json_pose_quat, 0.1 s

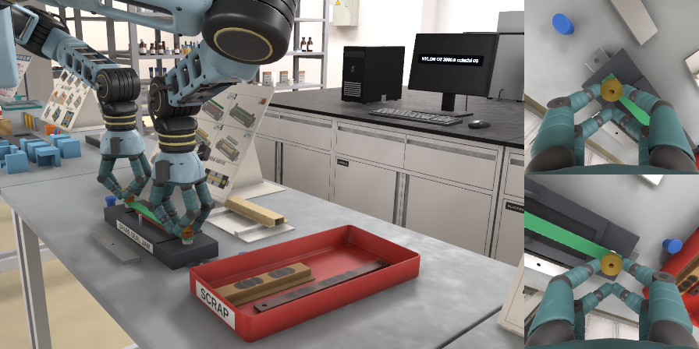R 335 -132 919, 0 0 -100, 44 -90 0, 22, tips 18 -19 131, 19 19 131, -19 5 126, -19 -5 127. L 341 106 918, 0 0 -100, 75 -66 0, 22, tips 18 19 131, 19 -19 131, -19 -5 126, -19 6 126. Base. Camera -53 -843 1232, 60 75 -27, 78 -62 0
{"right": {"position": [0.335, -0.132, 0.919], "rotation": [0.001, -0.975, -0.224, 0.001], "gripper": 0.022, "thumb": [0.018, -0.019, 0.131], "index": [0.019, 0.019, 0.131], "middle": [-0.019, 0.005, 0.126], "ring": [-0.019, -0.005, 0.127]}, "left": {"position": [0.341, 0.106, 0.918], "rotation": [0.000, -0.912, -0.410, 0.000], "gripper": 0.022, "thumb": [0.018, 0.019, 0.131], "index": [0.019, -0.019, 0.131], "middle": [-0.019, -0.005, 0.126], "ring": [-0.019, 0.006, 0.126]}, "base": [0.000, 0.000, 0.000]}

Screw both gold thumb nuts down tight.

{"right": {"position": [0.335, -0.119, 0.919], "rotation": [0.002, -0.989, 0.149, 0.001], "gripper": 0.006, "thumb": [0.019, 0.001, 0.123], "index": [0.019, -0.009, 0.118], "middle": [-0.019, -0.007, 0.120], "ring": [-0.019, 0.007, 0.120]}, "left": {"position": [0.335, 0.118, 0.919], "rotation": [0.000, -0.999, -0.052, 0.000], "gripper": 0.006, "thumb": [0.019, 0.000, 0.123], "index": [0.019, 0.008, 0.118], "middle": [-0.019, 0.007, 0.120], "ring": [-0.019, -0.006, 0.120]}}
